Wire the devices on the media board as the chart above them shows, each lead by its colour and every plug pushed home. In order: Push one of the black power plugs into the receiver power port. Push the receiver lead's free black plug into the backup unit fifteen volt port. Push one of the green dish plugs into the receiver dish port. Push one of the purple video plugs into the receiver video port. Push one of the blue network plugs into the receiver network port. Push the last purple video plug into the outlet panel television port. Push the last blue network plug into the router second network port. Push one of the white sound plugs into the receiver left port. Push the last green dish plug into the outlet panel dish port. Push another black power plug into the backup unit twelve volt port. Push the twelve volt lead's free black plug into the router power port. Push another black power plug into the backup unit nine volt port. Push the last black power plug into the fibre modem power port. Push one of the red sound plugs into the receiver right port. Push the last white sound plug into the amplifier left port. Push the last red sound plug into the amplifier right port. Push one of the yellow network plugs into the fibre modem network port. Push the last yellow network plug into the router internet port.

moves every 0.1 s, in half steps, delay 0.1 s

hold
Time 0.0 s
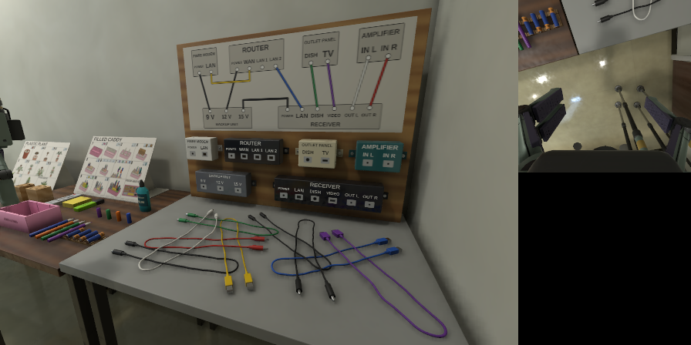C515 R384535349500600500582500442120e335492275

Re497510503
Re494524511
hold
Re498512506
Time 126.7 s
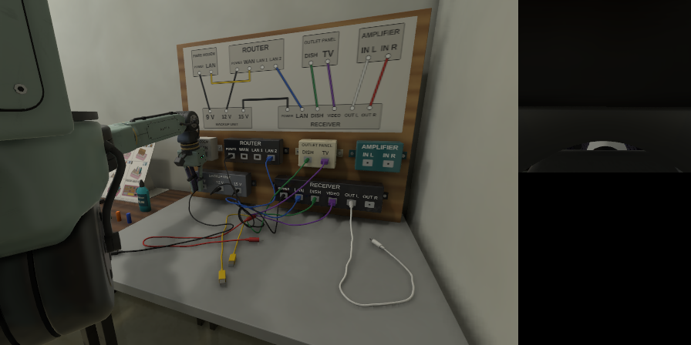C515 R441567461506599515594500465011e414517365

R508498521
R510498522507498498500
R507498517
hold
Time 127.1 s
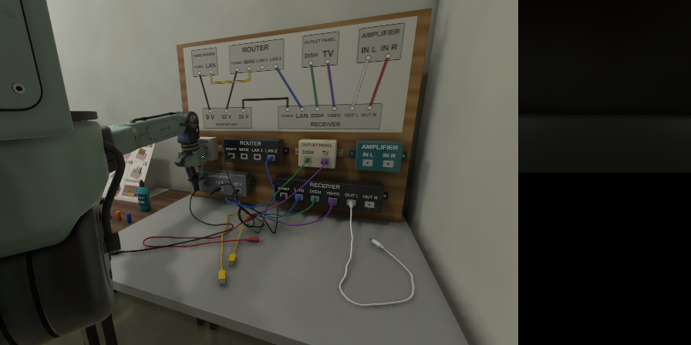C515 R441567462507599515594499465011e414518365

hold
R502500507503500499500
R500500500500500500510
R499500497498500499500
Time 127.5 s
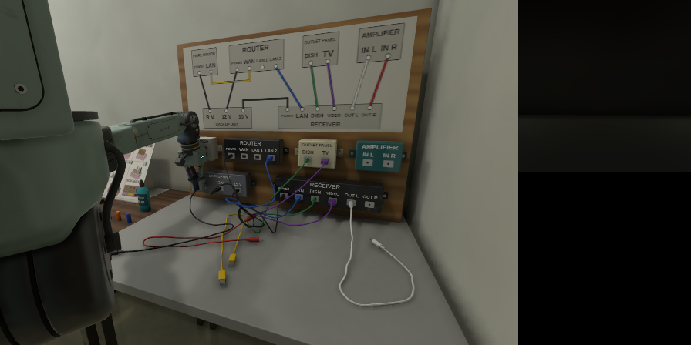C515 R441567462507599516594499465011e414518366

hold
hold
R499498497
R492482480
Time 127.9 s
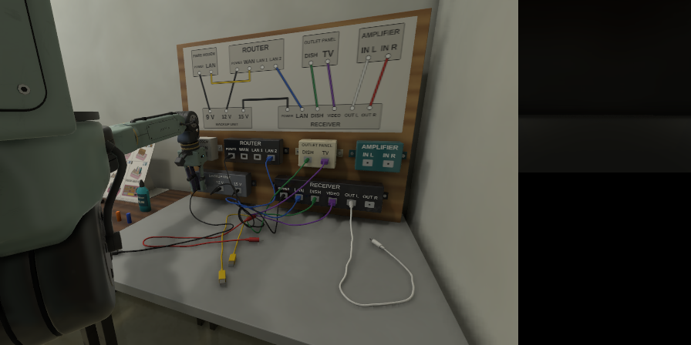C515 R441567462507599515594499465021e415518366

R482464458500496500500e451474469
R472456432500480500500
R464460410497460501500
R461478401496440501500
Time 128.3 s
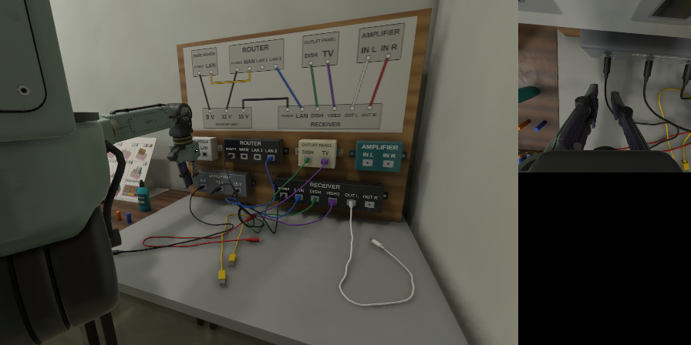C515 R437560450505599516597499475021e404513359

R460494403496422501500e431478434
R461506405494416498500e441478435
R462508404494412498500e451476438
R462506404494412498500
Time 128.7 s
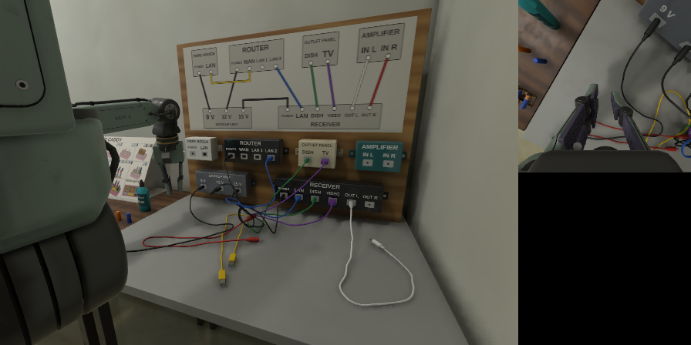C515 R428559429496599514595499532021e389509344

R462506404494412498500
R462506404494412498500e462484435
R461506405495412496500e465482432
R464506404497412497500e467484428
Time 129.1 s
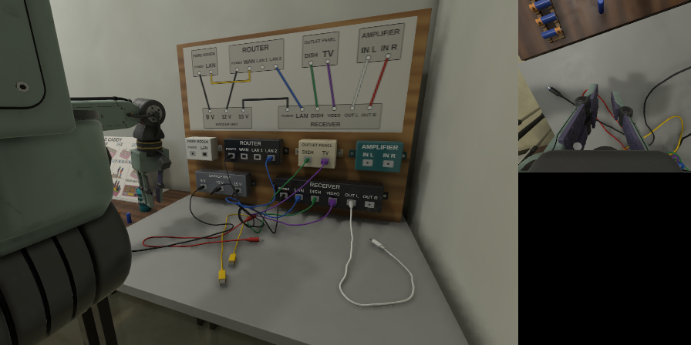C515 R420560408490599507556500583021e380505329

R463508406497414497500e470486425
R463516408497416497500e471490421
R466528417497424497500e475500427
R476540446499450497500e483510450
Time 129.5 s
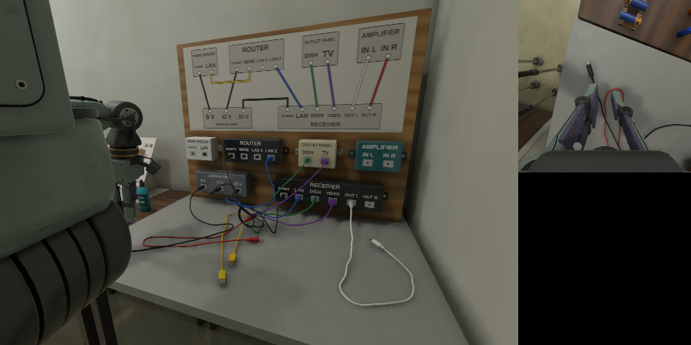C515 R413563388491600500496500600021e373502313

R490546478499480497500
R497532497
hold
R500500500
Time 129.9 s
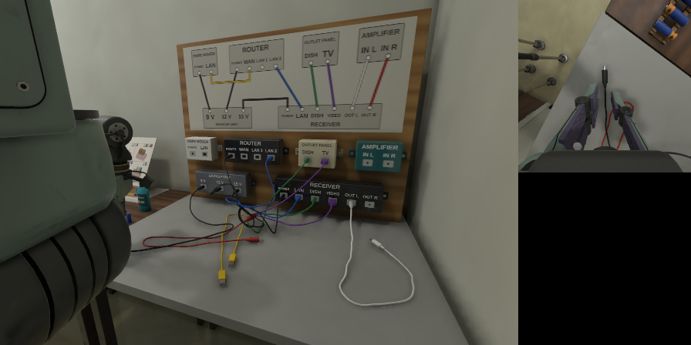C515 R410570383492600498480500598021e370505306

hold
R500502500
R494520500499498502500
R488538498501496503500
R488544498502496501500
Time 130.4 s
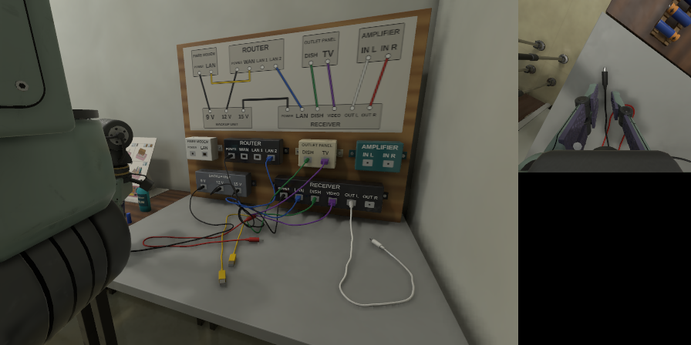C515 R410573383491600498480500598021e370506306

R490542499500496500500
R494536500
R498528499e499506502
R500514500
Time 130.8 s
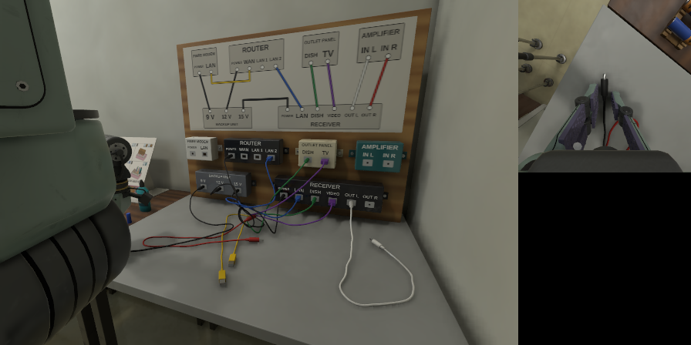C515 R408582383491600498477500597021e369511306

R500504500
hold
R500502500500500500487
hold
hold
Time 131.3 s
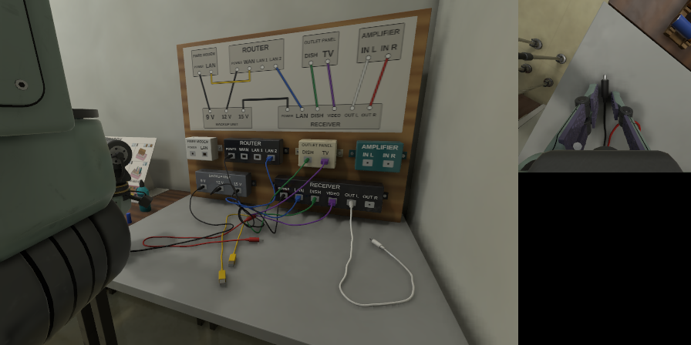C515 R408583383491600497478501597020e369511306

hold
hold
hold
hold
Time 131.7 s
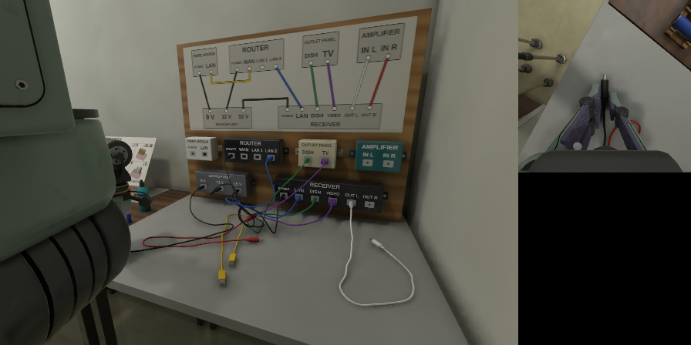C515 R408583383491600497477501597011e369511306

hold
R499470502502502501500
R499440502502508501490
R500424500499536502500
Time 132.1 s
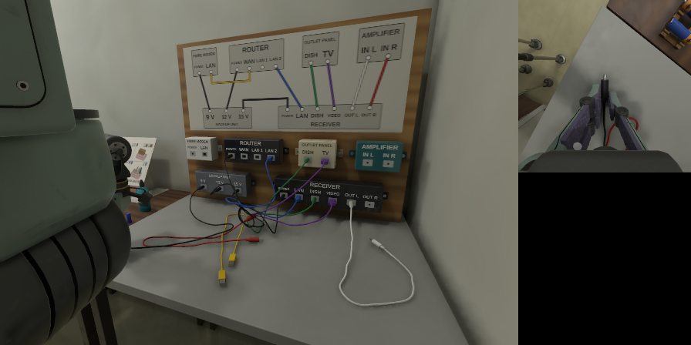C515 R408579383491600499479499598011e369510306

R499422502499566504500e505470491
R503436511499582504500e505478497
R507454523499588504500e504492508
R510464533499592504500e503502516
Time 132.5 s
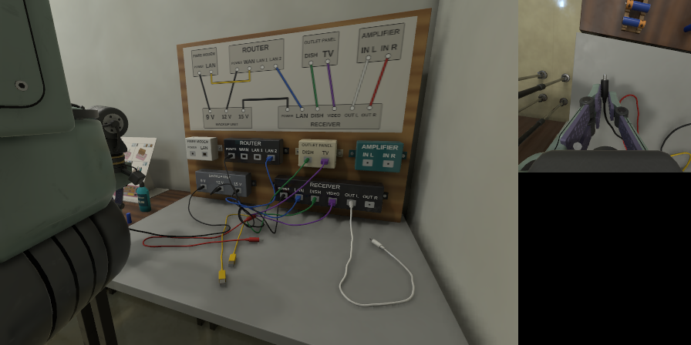C515 R408564385489599503528500596011e370504304

R511468537501590503500e503506518
R512470540503588503500e502510520
R514472542504588501500e503512522
R514474542502588501500e505514525
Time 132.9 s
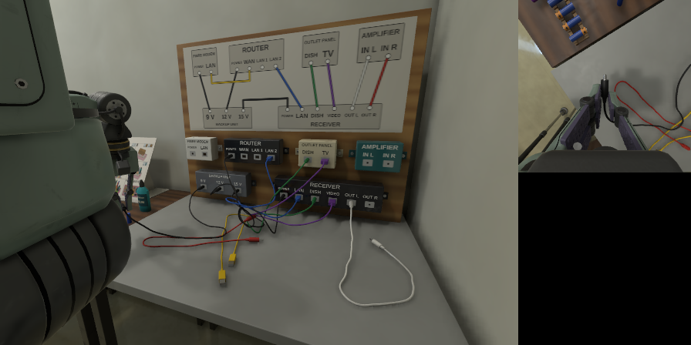C515 R411557393492599511582500558011e371505308

R515470545504590501500e506514527
R514472542504588501500e506514527
R512474540504584501500e507516530
R510480533502568501500e507512525
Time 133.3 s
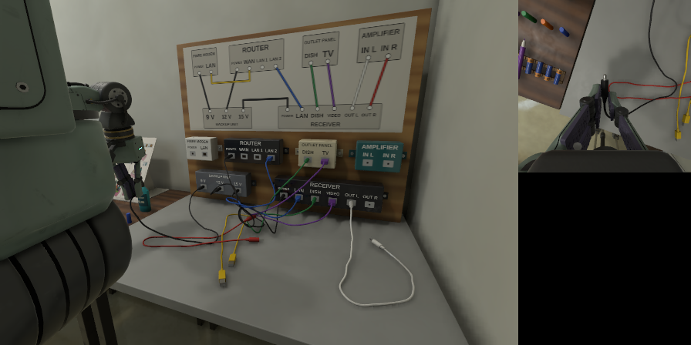C515 R414550403501599516600500494011e372508314

R507486523503548499500e506510521
R505492512503526499500e503504509
hold
hold
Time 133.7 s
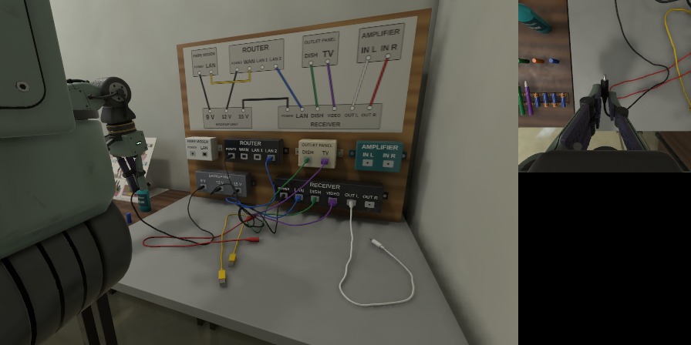C515 R415548407506598516593500464011e373510318

hold
B504500500
B517502500
B532503500
B541504500
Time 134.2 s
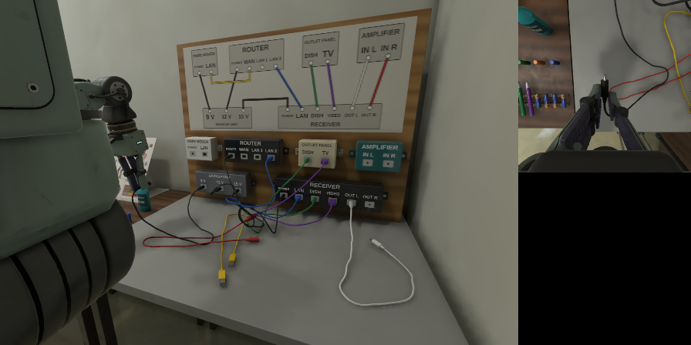C515 R415547409506598517593500464011e374510321

B540503500
B529502500
hold
hold
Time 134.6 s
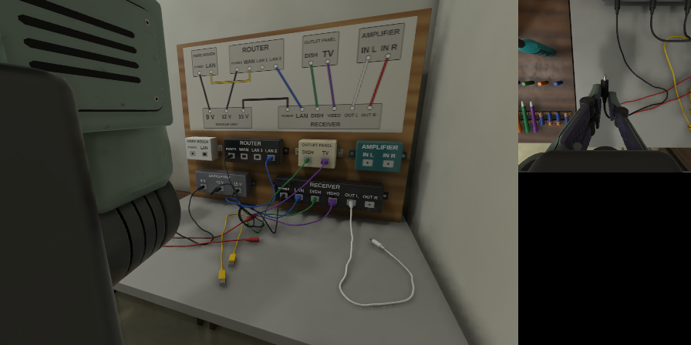C515 R420548425506599516593500464011e378510336

hold
hold
hold
hold
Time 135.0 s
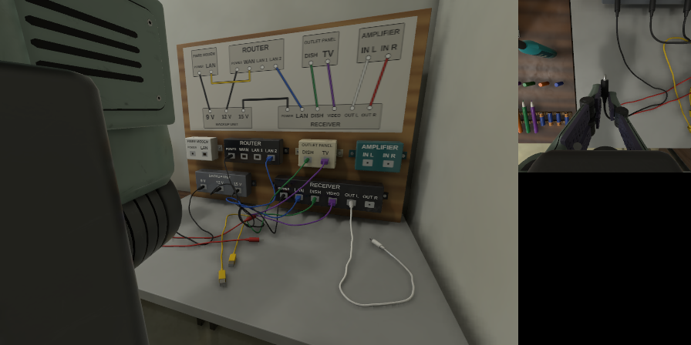C515 R420548425506598516593500464011e378510336

R501496503
R505486518497500501500
R511472537
R516452560495498503500
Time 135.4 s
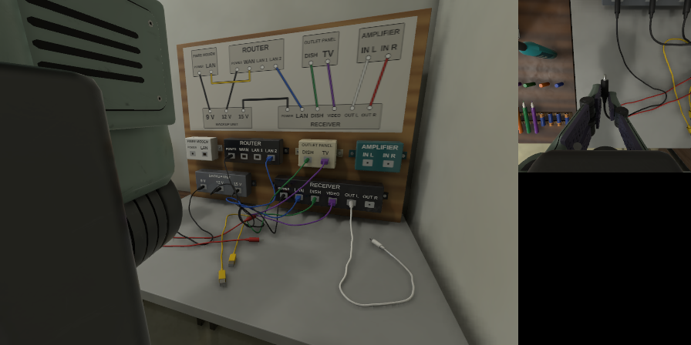C515 R420546426506599516593500464011e379509338

R521440576492498504500e559454582
R527442586492498504500e574454589
R528454589494498504500e581466587
R527484585e573486574
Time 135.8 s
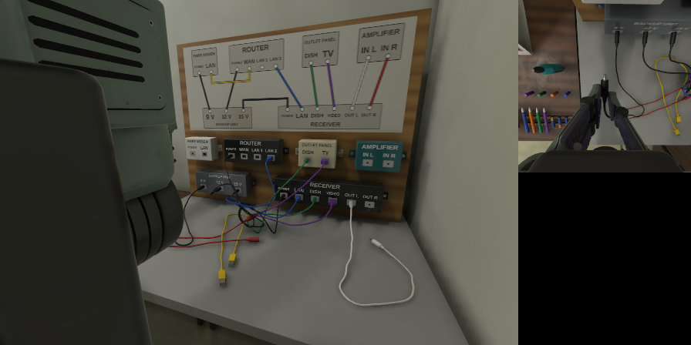C515 R425535442504599510594499465011e391501355

R528510576e561498560
R523518558
R516508541
R507502523
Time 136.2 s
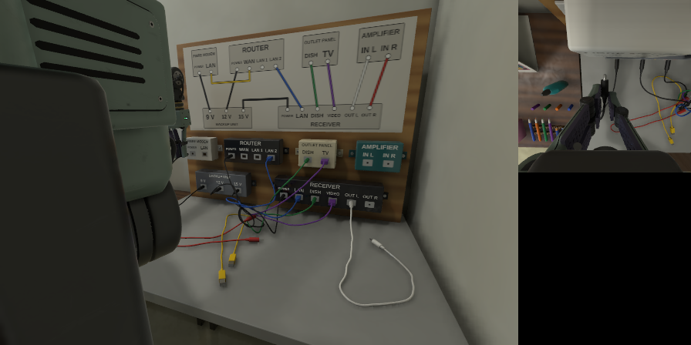C515 R430534458503600508594500466011e405499370

hold
hold
hold
hold
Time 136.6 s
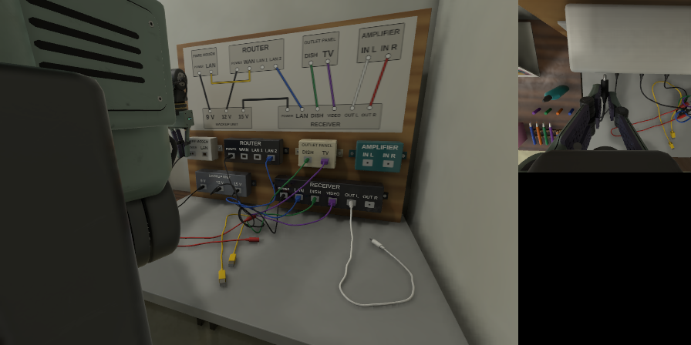C515 R431534461503600509594500466011e408500372

hold
R503502505498500499500
R503502509
R505502510
R505500510
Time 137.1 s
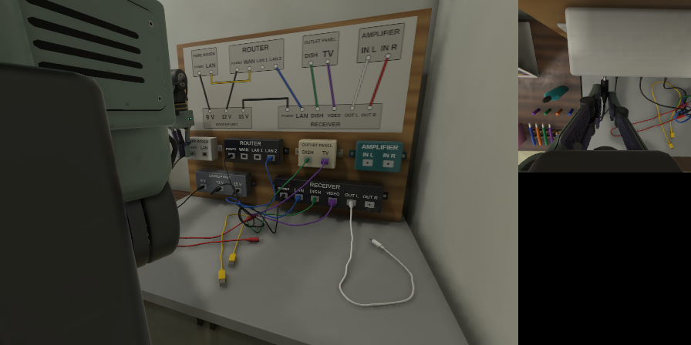C515 R431535462503600508594500466011e409500373

R503498509
R505500510
R505500512
R506500514
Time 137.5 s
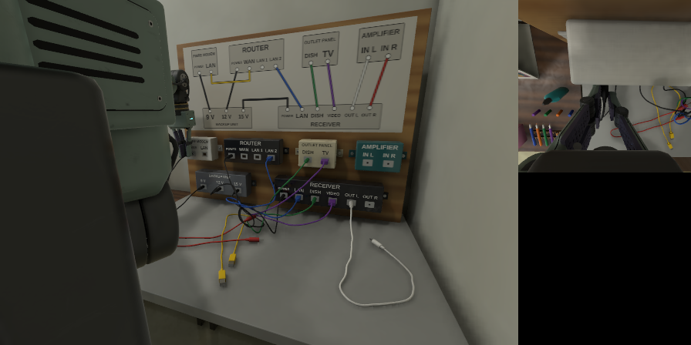C515 R432535464503600508594500466011e411500375

R506500514
R507500517504500499500
R508500521
R509500524507500498500
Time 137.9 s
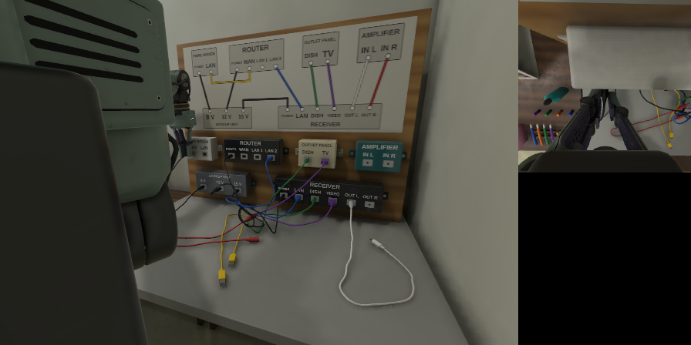C515 R432535464503600506594500466011e414500376

R508500520
hold
hold
R504500508503500499500
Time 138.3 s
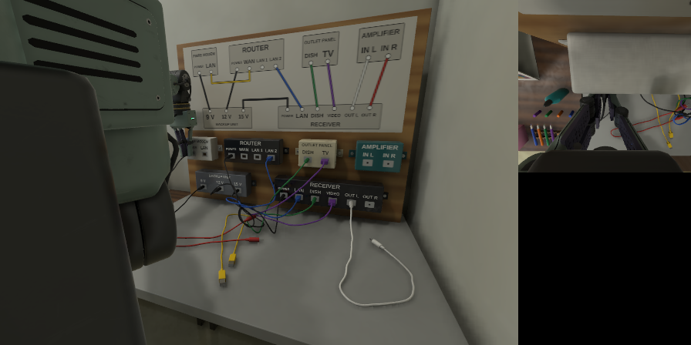C515 R432535465503600506594499465011e415500377

R500500500500500500510
R501500498
hold
hold
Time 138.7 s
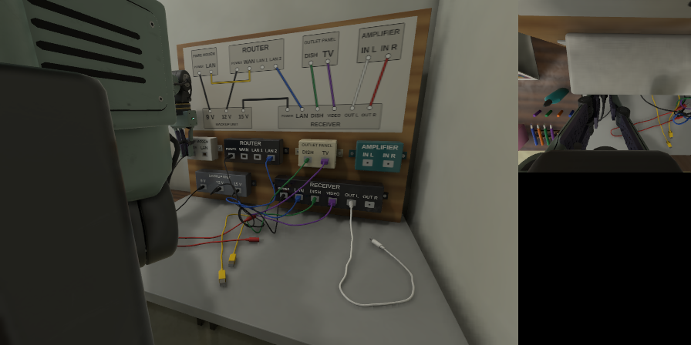C515 R433535465503600506594500465018e415500377

R497496497
R490480478
R484462453500504500500e459478464
R480462420498516499500e435478441
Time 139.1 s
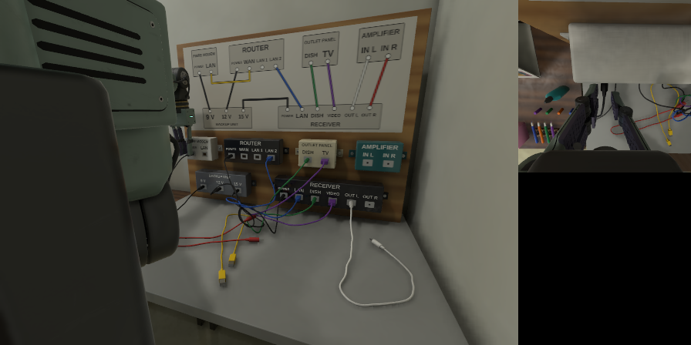C515 R431532462503600506594500465021e413500375

R480476393498532499497e415490424
R488506381497548501497e411510419
R503532381496558501500e422520422
R527552391495564503500e443510431
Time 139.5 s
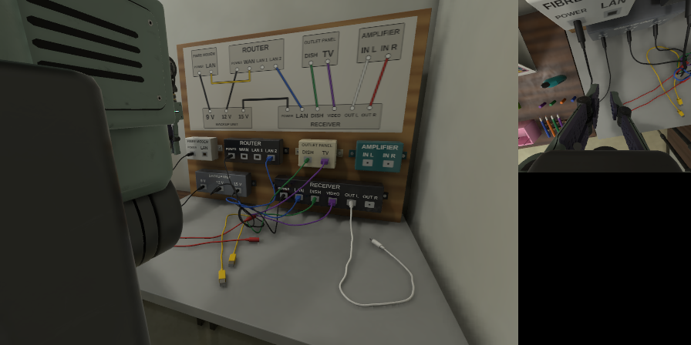C515 R429530439503600505581501441018e396498360

R549562402495564503500e460514449
R564570413495564503500e473532474
R571574422496562501497e483538493
R577574426496562501500e489538501
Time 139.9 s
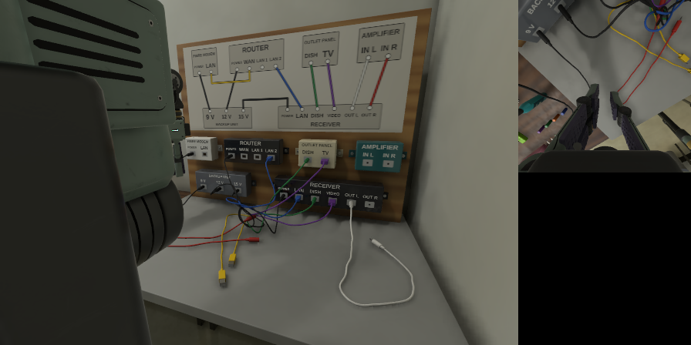C515 R440543419502600502545501411017e386502348

R578576427497562501500
R575582432497558501500
R564584439497550501500
R542576461499532502500e502536513
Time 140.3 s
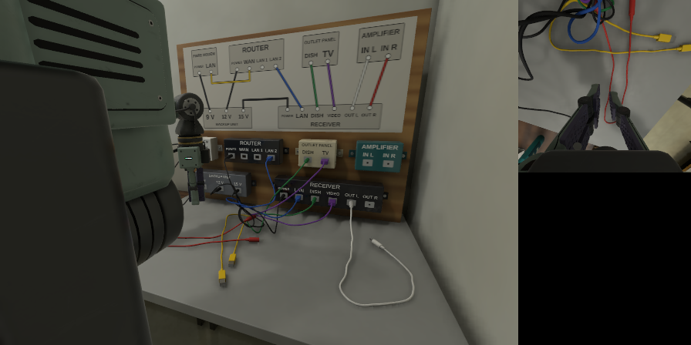C515 R456560404501600500503500400015e384511349

R518560485500512500500e499524504
R503534497
R498512499
hold
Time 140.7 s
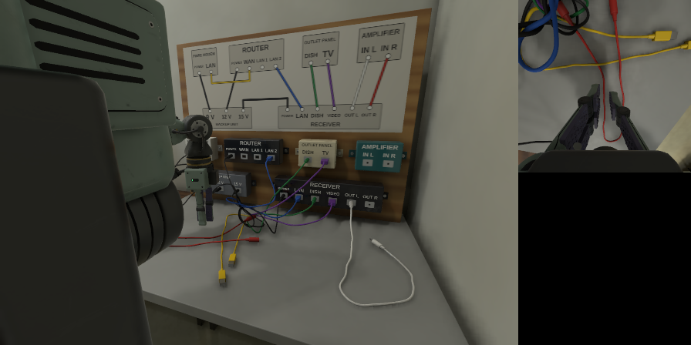C515 R460571400500600500493500400015e384517351

hold
R499520502
R501540504
R501546503
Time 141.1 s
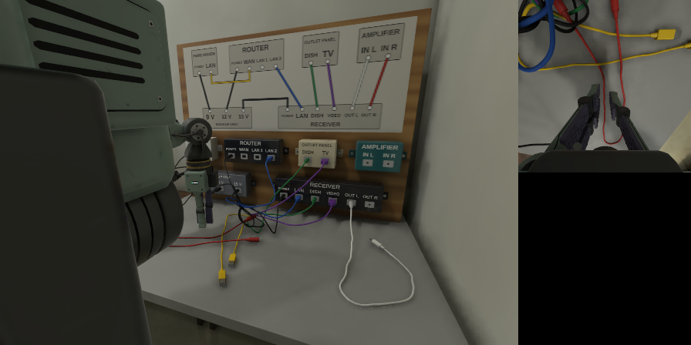C515 R460574400500600500494500400015e384518351

R499540502
R498532499
R500526500
R500516500
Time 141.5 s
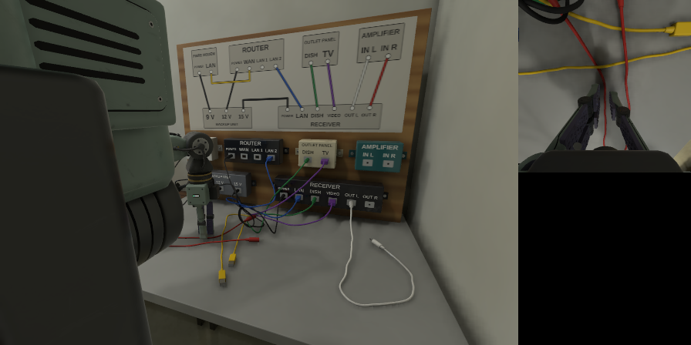C515 R459582401500600500494500400015e384523351

hold
R500502500499502502491
hold
R500502500500500500500
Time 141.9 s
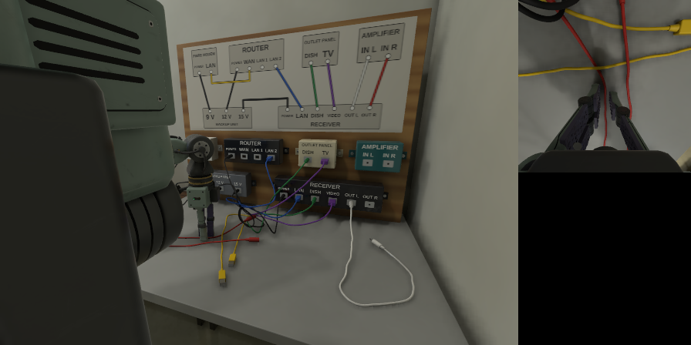C515 R460583401500600500493500400013e384524351

hold
hold
hold
R485490501e495486490
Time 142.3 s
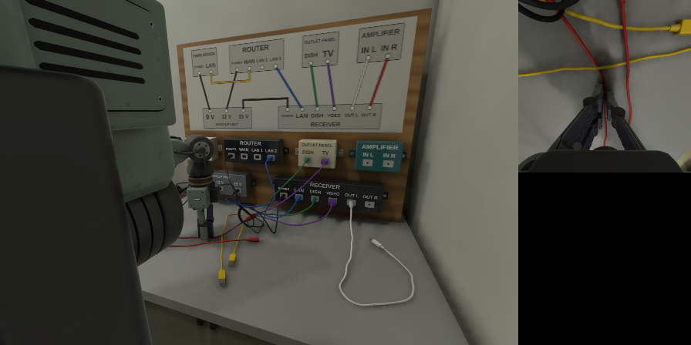C515 R460584401500600500493500400004e384524351

R468478502500502500500
R454466504500504500500
R448460506
R444454509500504500500
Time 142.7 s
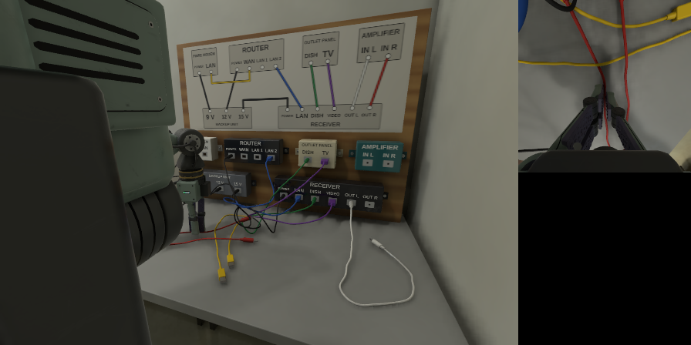C515 R452578402500600500491500400004e382522347

R444450509
R446450510498504499500e488476471
R446454512e493476477
R441464514500504500500e492484474
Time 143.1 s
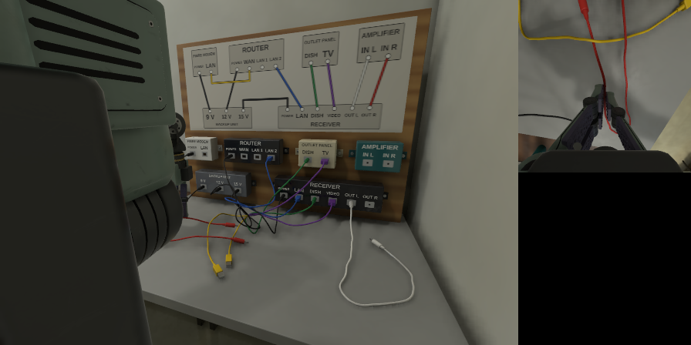C515 R440567404501600499488500401004e378518339

R434480514499506502500
R434506514
R443530515502504501500
R447544514500504500500
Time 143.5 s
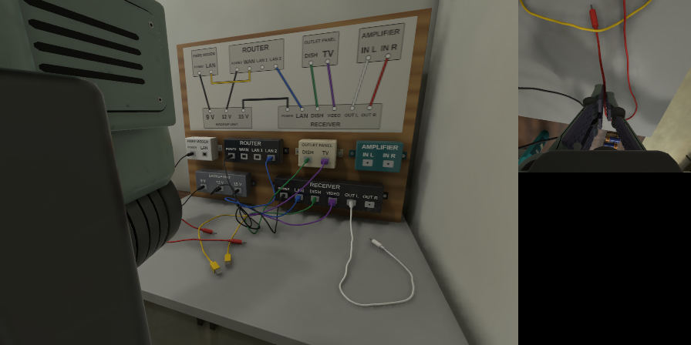C515 R426566406500600499485499401004e376517334

R455550510500504500500e493520483
R463556509
R473554506501502503500
R482546505502504501500
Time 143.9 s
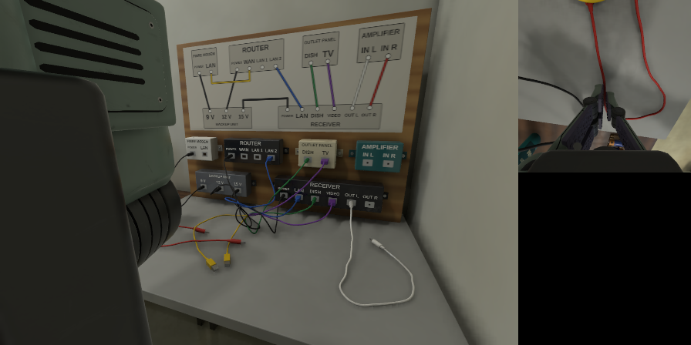C515 R417577409500600499483499401004e375523330

R486534504
R493518502
hold
hold
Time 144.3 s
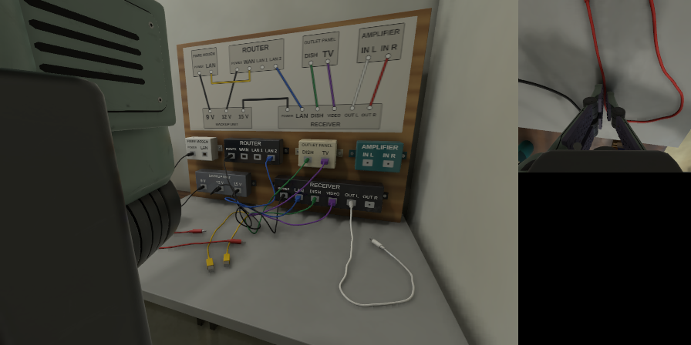C515 R415583409500600500481500402004e374527329

hold
R500498500499500502516
hold
R500500500
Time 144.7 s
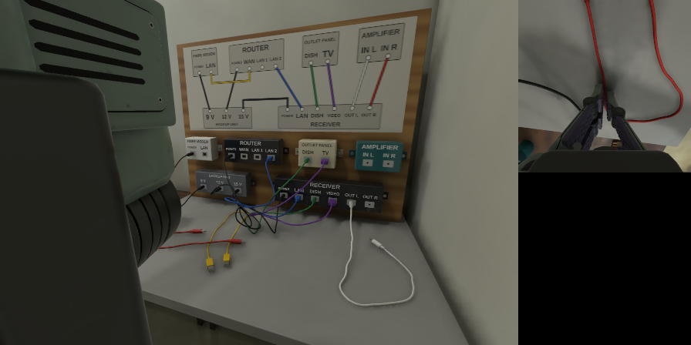C515 R415583409500600500481500402005e374527329

hold
hold
hold
R500496500501500498506
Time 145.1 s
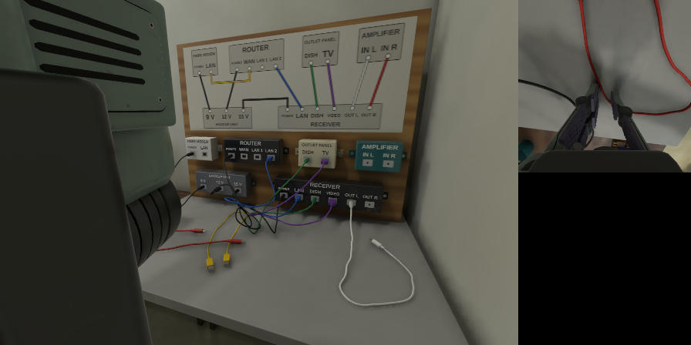C515 R415583409499600500481500402020e374527329

R500482500
R500468500500500500512
R500454500e503468505
R500454500500500500511
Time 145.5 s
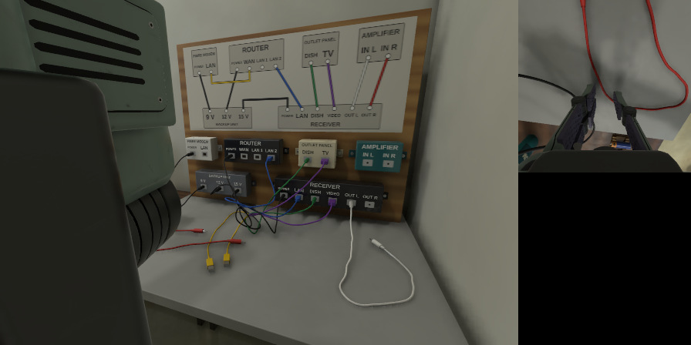C515 R415578409500600500481500402032e374525329

R500460500
R500476500
R502488501
hold
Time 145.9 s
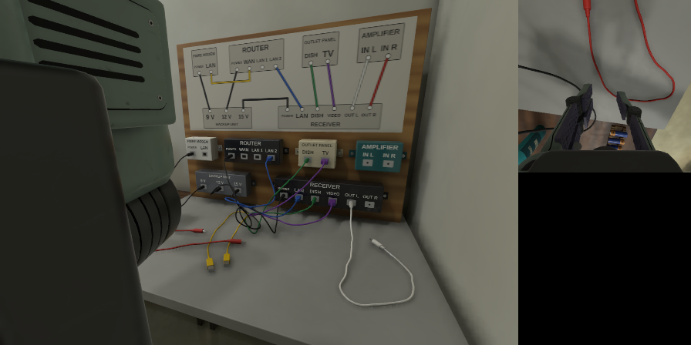C515 R415570409500600500481500402040e374521329

R500500500
hold
R509500497498498499497
R537496489498496499500
R571490481499494497492
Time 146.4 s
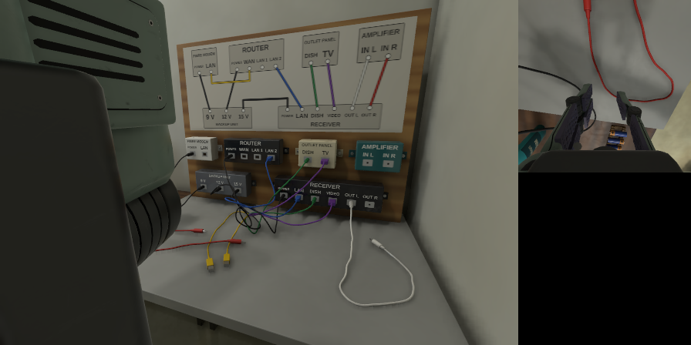C515 R416570409500600500482500402040e375520329

R600486471499492496500e510488526
R615484468500488494493e514482534
R623484464498488493500e521486547
R621484465498488493493e523490552
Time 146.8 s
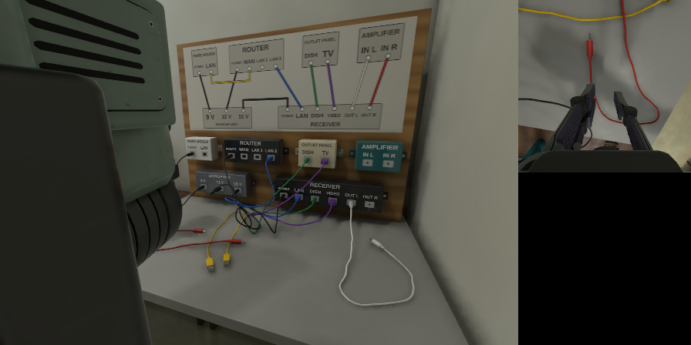C515 R436567404503600500488500401028e377518335

R622484466499488491500e528486555
R621486465499488491493e535482560
R622494466498488493500e541488568
R602510472500490494500e540496559
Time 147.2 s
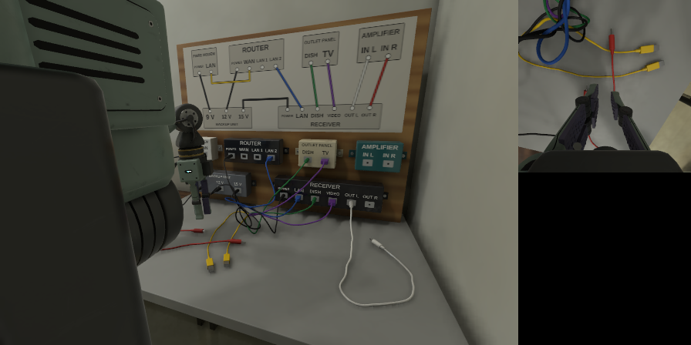C515 R462564396508600499497500400018e383515347

R562534484e521512534
R523544495e505522512
R504528499
hold
